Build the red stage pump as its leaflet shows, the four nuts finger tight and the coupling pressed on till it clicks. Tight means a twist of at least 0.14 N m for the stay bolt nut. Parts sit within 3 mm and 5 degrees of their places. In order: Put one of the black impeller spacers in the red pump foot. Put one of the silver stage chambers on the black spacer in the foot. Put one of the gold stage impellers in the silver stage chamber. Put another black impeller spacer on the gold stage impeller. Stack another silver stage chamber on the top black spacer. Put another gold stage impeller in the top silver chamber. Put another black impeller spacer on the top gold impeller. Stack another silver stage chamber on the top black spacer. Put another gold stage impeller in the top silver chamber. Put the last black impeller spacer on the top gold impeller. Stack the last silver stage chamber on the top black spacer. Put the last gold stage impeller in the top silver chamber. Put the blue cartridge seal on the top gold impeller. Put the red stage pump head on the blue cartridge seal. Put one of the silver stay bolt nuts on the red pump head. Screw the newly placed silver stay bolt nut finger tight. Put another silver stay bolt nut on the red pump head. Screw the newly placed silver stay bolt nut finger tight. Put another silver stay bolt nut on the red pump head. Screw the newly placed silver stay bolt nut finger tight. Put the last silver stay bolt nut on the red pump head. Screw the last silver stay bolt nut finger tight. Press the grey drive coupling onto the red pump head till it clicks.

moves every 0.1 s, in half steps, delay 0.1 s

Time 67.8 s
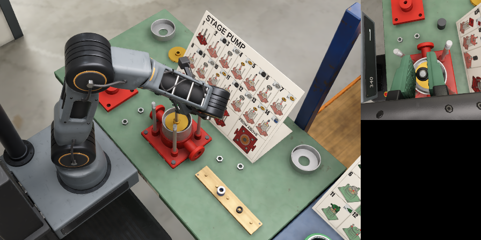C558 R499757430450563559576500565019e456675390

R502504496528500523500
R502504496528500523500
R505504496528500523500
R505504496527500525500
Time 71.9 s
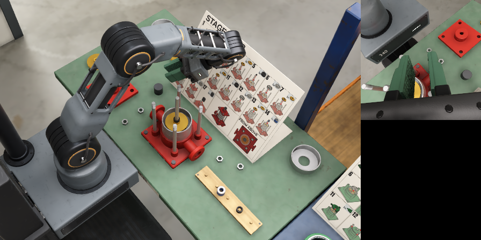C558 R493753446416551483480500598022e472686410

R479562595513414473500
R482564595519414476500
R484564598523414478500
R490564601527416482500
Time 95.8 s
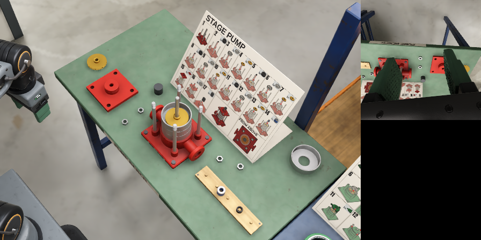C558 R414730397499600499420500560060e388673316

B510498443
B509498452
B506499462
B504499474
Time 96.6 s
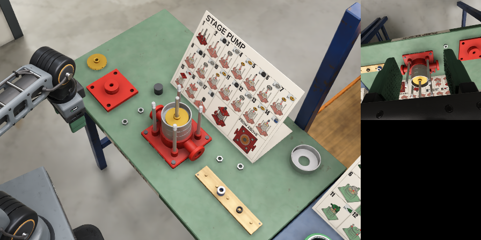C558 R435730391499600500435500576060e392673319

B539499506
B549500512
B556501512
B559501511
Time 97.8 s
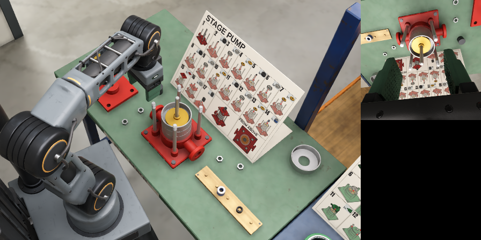C558 R479730415499600499435500576060e436673342

hold
hold
hold
hold
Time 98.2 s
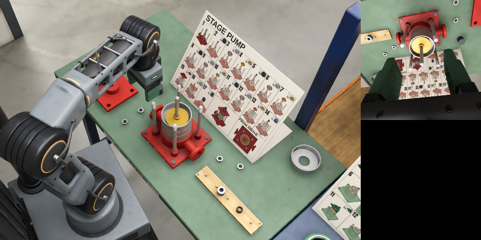C558 R479730415499600500435500576060e436673342

hold
R512514490497500503471 B500500500
R529532478494500508500
R548554464489500512500
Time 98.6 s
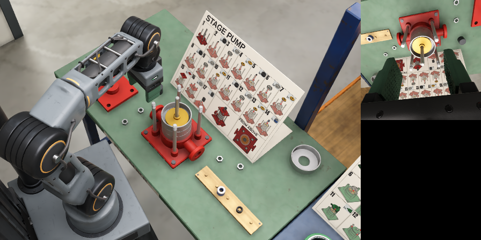C558 R480731414499600499435500576060e436673342

R562570452486500515500
R568576447485500516500
R569578445485500516500
R569578445485500516500
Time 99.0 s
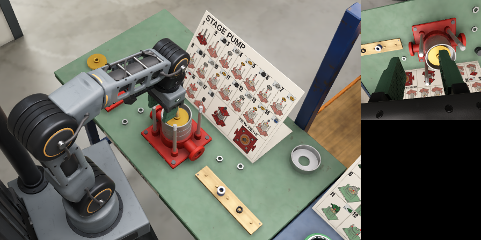C558 R492745404487599490435500576044e440672352

R571576444483500517500
R571576444483500517500
R571576444485500516500
R571578444485500516500
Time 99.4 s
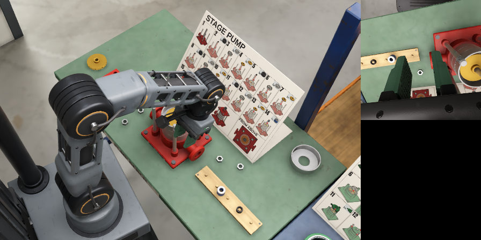C558 R507762392474594479435499576031e457673363

R569578445485500516500
R571578444483500517500
R572576446483500517500
R572576446485498516500
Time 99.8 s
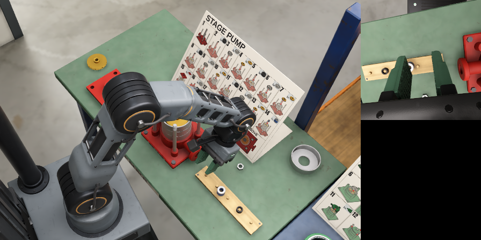C558 R522779380461587468436499577031e480682370

R569576445485498516500
R569574445485500516500
R567570450485500516500
R553556460488498510500
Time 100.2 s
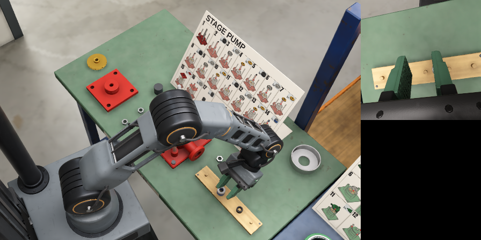C558 R538795368450577459436499577031e502699371

R535538473492498507500
R518518487495500504500
R507506496
hold
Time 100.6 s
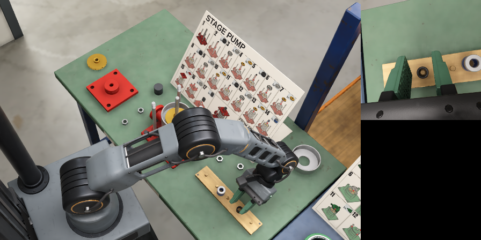C558 R546804362445570455436499577031e511712370

hold
R499512498
R496522495
R499524496
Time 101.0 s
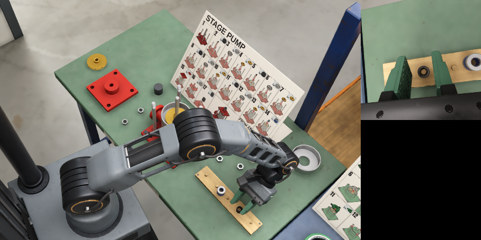C558 R546805362445570455436500577031e511713370

R500522497
R500514500
hold
hold
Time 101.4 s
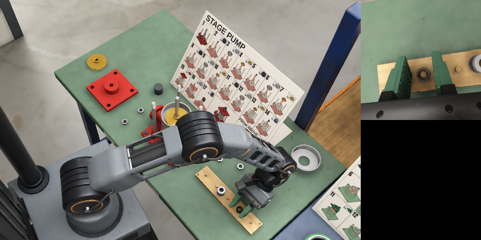C558 R545810361445570454436500577031e513715370

R500500500500500500485
R500500500
hold
hold
hold
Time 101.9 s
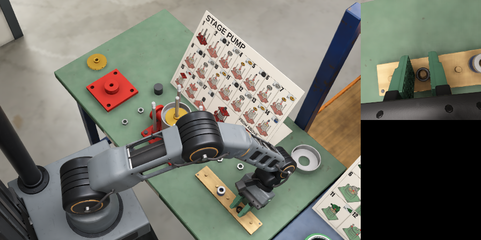C558 R545810361445570454436500577020e513715370

hold
R500500500500498500496
hold
hold
R497478505500504500500
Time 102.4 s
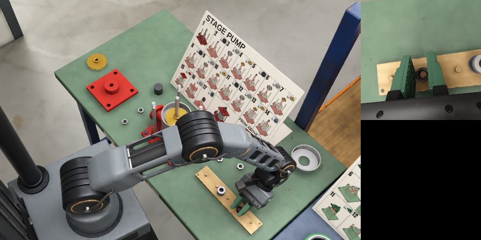C558 R545810361446570454435500576019e513715370

R489454515500512500500
R470436539500528500500
R451426563500542500500
R446418575500550500500
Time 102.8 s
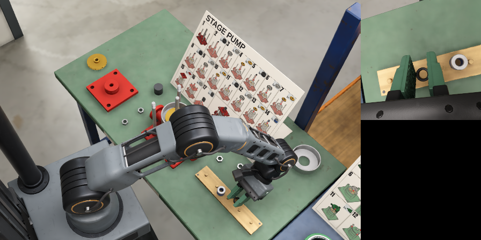C558 R541799367440570462447500585019e509709370

R445414580501554502500
R445414580501556502500
R445414580501556502500
R444414582503554503500
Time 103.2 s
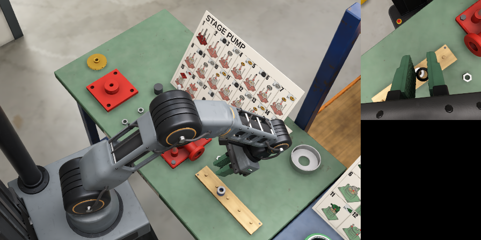C558 R529781384430571488484501599019e499696371

R444416582503554503500
R446418584501556502500
R446420584501558502500
R445424587501558502500
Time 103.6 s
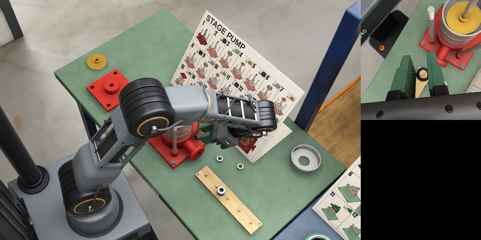C558 R517762402432571517525500597019e484684369

R442432592501556502500
R439452595501556502500
R441472594501554502500
R455496570501544502500
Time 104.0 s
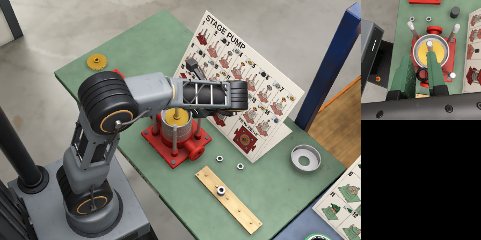C558 R504750422445571544562500578019e467676366

R473512545503532500500
R490512522503518500500
hold
hold
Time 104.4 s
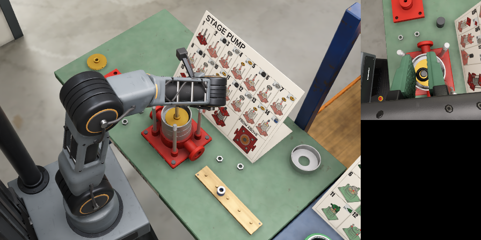C558 R499751431454570554576500565019e459673364

hold
R499512498
R497522500
R499526498
R500524500501500502500
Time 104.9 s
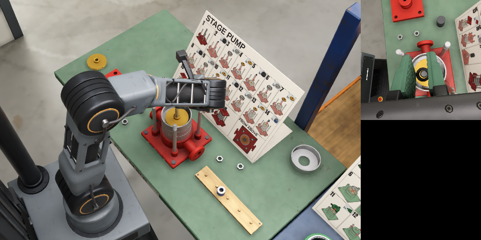C558 R499754430454570555576500565019e460674365

R502518499511500509500
R503508497520500517500
R503504497527500522500
R503502497529500525500
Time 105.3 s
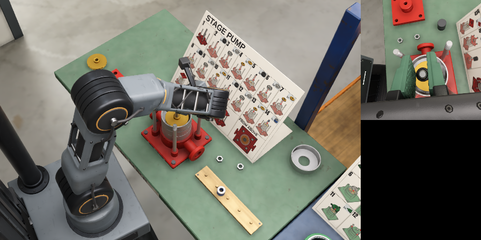C558 R499758430450562560576500565019e465675367

R503504497529498525500
R505504496529498525500
R505504496529500525500
R505504496528500523500
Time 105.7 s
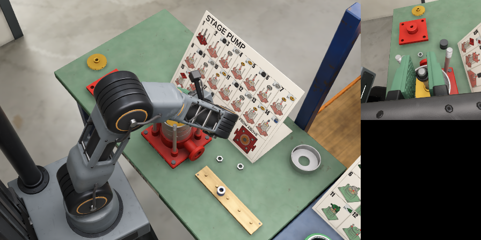C558 R499758429440537571576500565019e475679369

R505506496528500523500
R505508496528500523500
R503518497521500519500
R503532497515500511500
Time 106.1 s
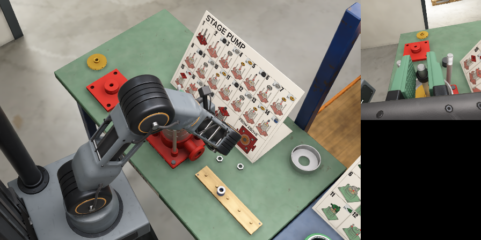C558 R500759429436510576576500565019e486685372

R502552499507500505500
R501568502
R501564502
R501546502
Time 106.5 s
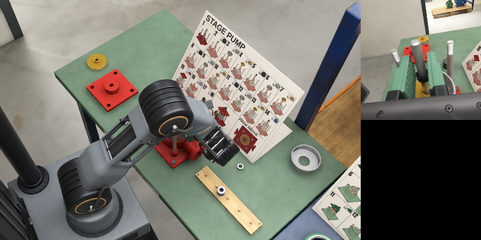C558 R500770428435501576576500565019e495694375

R501524502
hold
hold
hold
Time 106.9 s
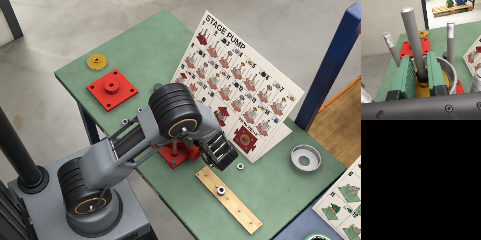C558 R500776428435501576576500565019e499698377

R503500500500500500510
hold
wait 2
R500498500
hold
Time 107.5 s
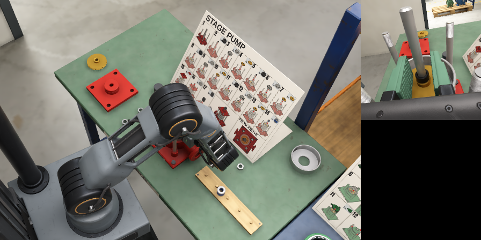C558 R501776428435501576576500565029e499698377

hold
hold
R509480489
R520458477496502495500
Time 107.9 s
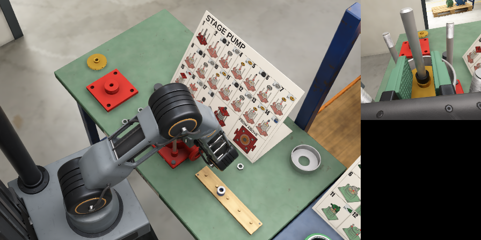C558 R501776428435501576576500565029e499698377

R531436465483504486500
R541426456469510476493
R559452443454524468500
R580488434443538465500
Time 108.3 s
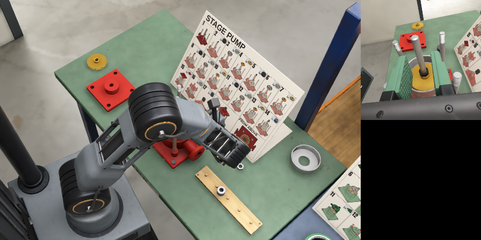C558 R509762420442522578580500560028e489687368

R592512429436546466500
R597524429431550469500
R603532430431550478500
R609536430433548484500
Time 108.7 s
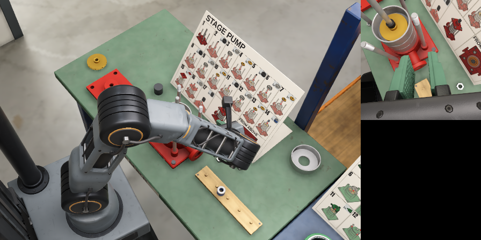C558 R529765404479570569596501529022e474678360

R611540436436544490500
R612544443438540495500
R614550454445538500500
R612554464452534502500
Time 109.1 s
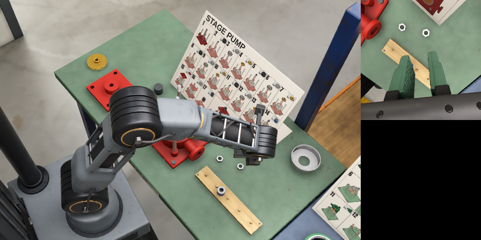C558 R553774391500595532600501497022e480680361

R607560487460526503500
R601568510471518504500
R591574535483510502500
R582576556
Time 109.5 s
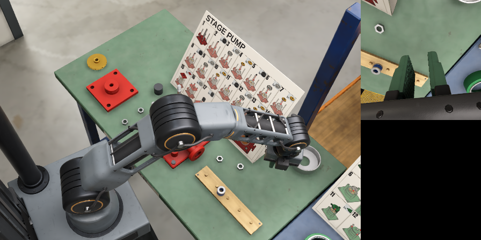C558 R576787389501600507598500479022e499695367

R570576572502498499500
R558574579509494498500
R542558567511492498500
R526540549509492498500
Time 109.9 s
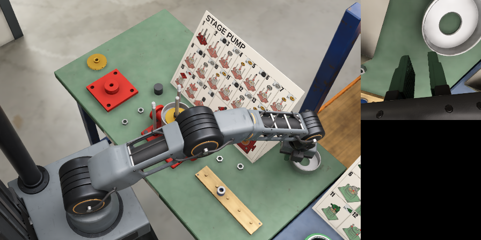C558 R591801404502600509598500480022e513718375

R509522526
R500512513503498500500
hold
hold
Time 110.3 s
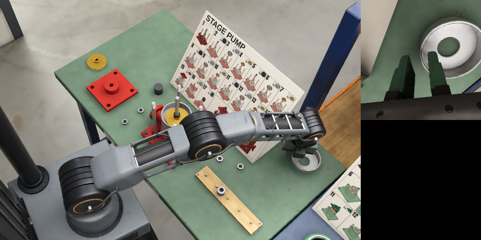C558 R593805409502599512599500483022e516727378

hold
hold
R503512497
R503526495
R502532496
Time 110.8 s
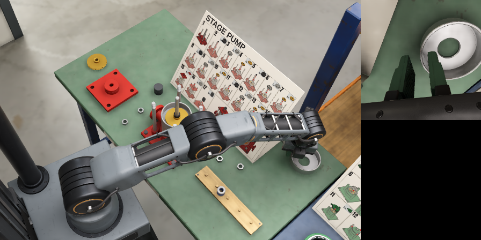C558 R593806409502599513599500483022e516728378

R502528499
R500516500
R500506500
hold
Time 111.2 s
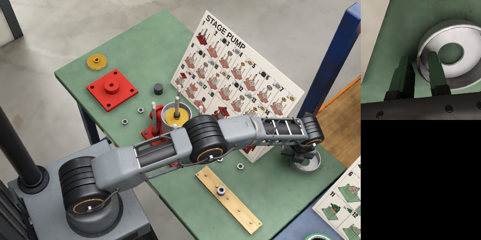C558 R593812408502599513599500483022e517731378

R500500500500500500478
hold
hold
hold
hold
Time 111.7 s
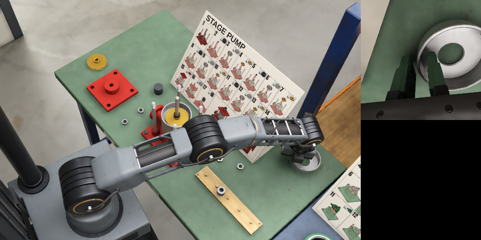C558 R593812408502599513599500483015e517731378

hold
hold
hold
R499478498
R495450491500504500500
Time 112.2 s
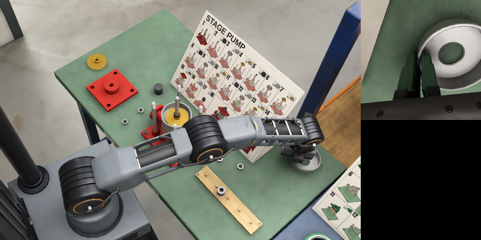C558 R593812408502599513599500483007e517731378

R488418474502516499500
R477396459500524500500
R465386454500520500500
R455386457500506500500
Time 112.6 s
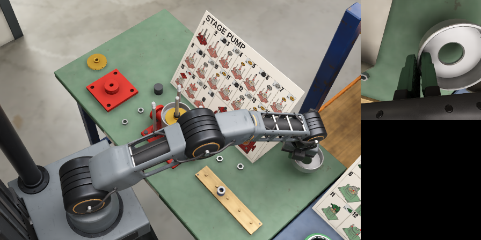C558 R591797403502599513596501473007e513717374

R434396473499476498500
R414410490498444494500
R403428507498422491500
R402442516501412492500
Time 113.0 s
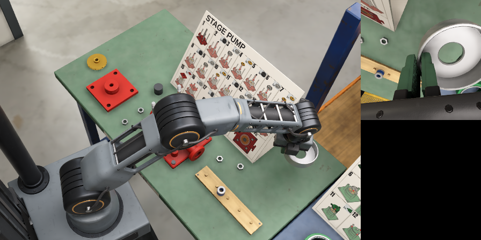C558 R577775397502599513599499489007e499695370

R406454523501408492500
R410462525502408490500
R411466529506408492500
R413468528508406493500
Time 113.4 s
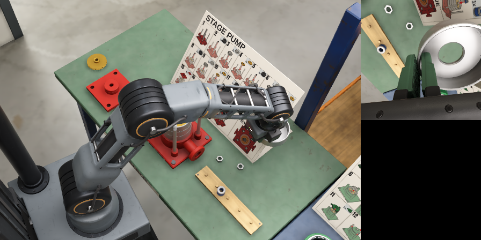C558 R557765401499599514584493554007e482683368

R413470528508406493500
R411468529509408495500
R410468527509408498500
R407468527509408498500
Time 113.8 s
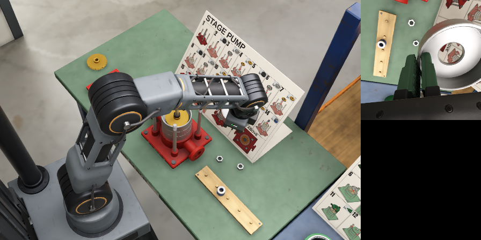C558 R537758407492598517529486595007e469676366

R404466530510408499500
R403466531510414502500
R410470530505442503500
R423480527503474503500
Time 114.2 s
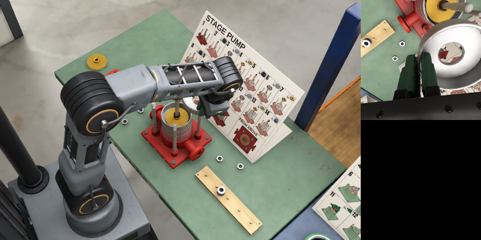C558 R517751413481597513463480591007e458673364

R452512518501500502500
R479548510501512502500
R495560504501510502500
R498550501
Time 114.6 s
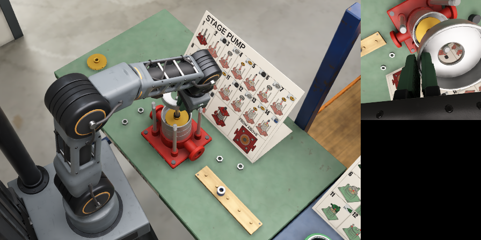C558 R506755417480597512458480588007e454672363

R500526500
R500506500
R500498500
hold
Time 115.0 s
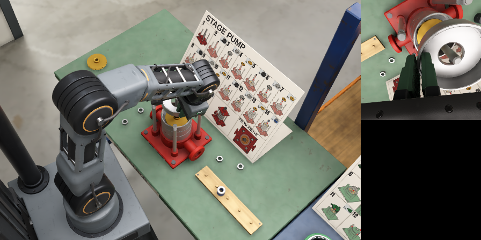C558 R505762417480597513459480589007e456673364

R500500500
R500518500
R497538500
R500552500503500500500
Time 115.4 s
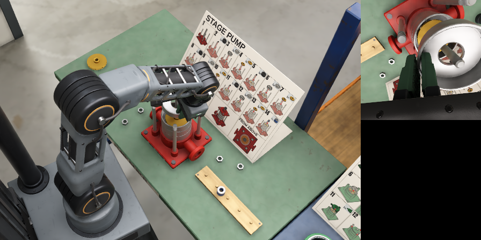C558 R505765417480597513459480589007e457673365

R500558500
R500546500
R500528500501500502500
R499510498
